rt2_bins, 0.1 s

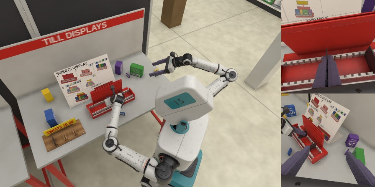R 397 -375 1160, 80 20 -57, 25 -97 0, 100. L 633 -131 939, 59 -34 -73, -50 -87 0, 2. Base. Camera 74 541 2108, 25 -56 -79, -89 -46 5

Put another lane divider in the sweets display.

0 128 128 128 128 128 128 56 129 127 127 126 125 128 254 128 128 128
